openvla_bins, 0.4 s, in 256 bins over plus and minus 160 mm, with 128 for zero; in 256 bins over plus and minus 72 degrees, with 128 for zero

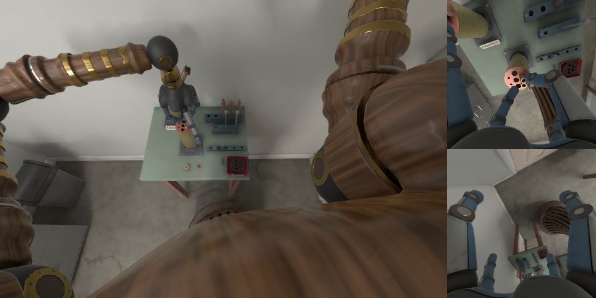R 668 -86 484, 0 43 90, -93 34 -16, 195, tips 0 -110 179, 109 0 179, 0 109 179, -109 0 179. L -162 -135 707, 0 43 90, 87 -44 21, 25, tips 0 23 179, 146 0 158, 0 -22 179, -143 0 160. Base. Camera 829, 0 -43 -90

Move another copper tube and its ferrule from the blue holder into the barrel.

128 128 128 128 128 128 255 128 128 128 128 128 128 128 128 128 128 128 128 129 135 141 128 128 128 33 128 128 128 128 128 128 128 128 128 128 128 128 128 128 128
